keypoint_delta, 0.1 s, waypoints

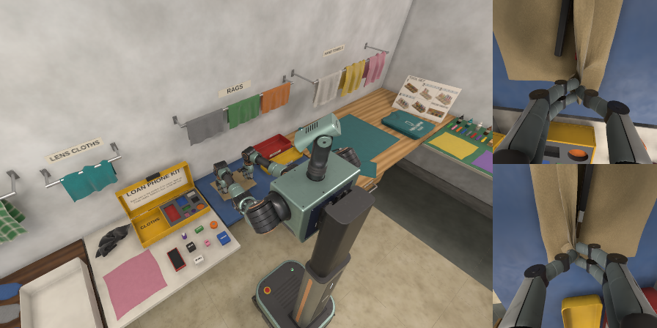R -27 1237 1177, -6 99 8, -59 -10 80, 0, tips 0 -5 144, 12 9 146, -12 6 146. L -192 1238 1058, -6 99 9, 58 11 -81, 0, tips 0 10 145, 12 -2 147, -12 -3 146. Base. Camera 2072, -2 69 73, 100 3 0

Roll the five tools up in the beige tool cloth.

R496503506494500508494498508t500514493i500488495m500490495 L495503507492500512492497512t500485493i500513494m500510495 B499500500
